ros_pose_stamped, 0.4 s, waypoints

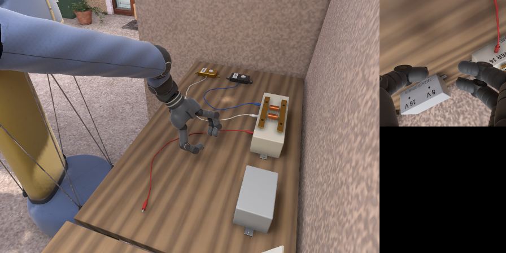R 800 -359 95, 59 -10 -80, 63 68 38, 44, tips 0 -34 159, 15 33 160, -15 33 160. Camera 748 -1028 707, -1 77 -63, 100 2 1
pose: {position: {x: 0.7997, y: -0.3590, z: 0.0947}, orientation: {x: 0.393, y: 0.865, z: 0.080, w: 0.303}}
gripper: {position: 0.0443}
thumb: {thumb_x: 0.0000, thumb_y: -0.0340, thumb_z: 0.1591}
index: {index_x: 0.0152, index_y: 0.0327, index_z: 0.1601}
middle: {middle_x: -0.0152, middle_y: 0.0328, middle_z: 0.1603}

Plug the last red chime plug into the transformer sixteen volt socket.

pose: {position: {x: 0.6858, y: -0.4674, z: 0.0843}, orientation: {x: 0.602, y: 0.758, z: 0.077, w: 0.238}}
gripper: {position: 0.0441}
thumb: {thumb_x: 0.0000, thumb_y: -0.0343, thumb_z: 0.1596}
index: {index_x: 0.0152, index_y: 0.0329, index_z: 0.1598}
middle: {middle_x: -0.0152, middle_y: 0.0334, middle_z: 0.1595}
